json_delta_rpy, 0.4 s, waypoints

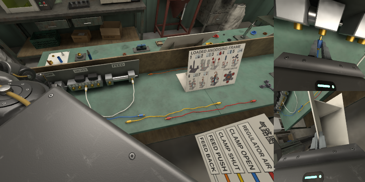R 330 -375 320, 6 62 -79, 53 -69 -50, 3. L 184 729 62, 16 15 -97, 70 -71 0, 15. Base. Head 33 55. Camera 111 39 737, 48 31 -82, 54 -84 0

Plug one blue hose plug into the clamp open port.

{"right": {"position": {"x": -0.1, "y": -0.2, "z": 0.7}, "rotation": {"roll": 0.3, "pitch": 0.1, "yaw": 0.0}, "grip": 0.00}, "left": {"position": {"x": 10.5, "y": 8.3, "z": -0.4}, "rotation": {"roll": 0.6, "pitch": -0.2, "yaw": -0.1}, "grip": 0.00}}
